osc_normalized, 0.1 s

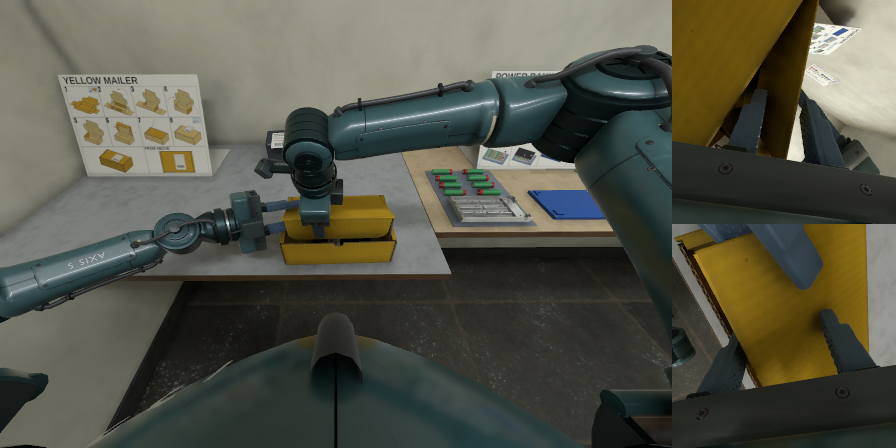R 448 32 109, 33 -1 -95, 94 -2 33, 63. L 458 85 109, 45 -87 -19, 37 -1 93, 31. Base. Head 0 46. Camera 110 0 436, 70 0 -72, 0 -100 0

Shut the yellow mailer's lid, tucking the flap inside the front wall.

[0.000, 0.000, 0.000, 0.000, 0.000, 0.000, -0.14, -0.033, 0.065, 0.020, 0.000, 0.000, 0.000, 0.37, 0.000, 0.000, 0.000, 0.000, 0.000]
